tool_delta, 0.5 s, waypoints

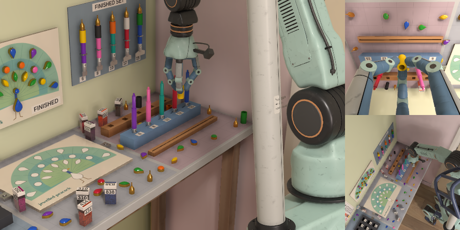R 32 582 1464, 1 100 0, -93 1 -37, 12, tips 0 -15 146, 12 7 146, -12 7 146. Camera 733, 1 41 91, 100 -2 0

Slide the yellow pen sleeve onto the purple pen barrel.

R494591438499500500488t500508496i490493494m510493494
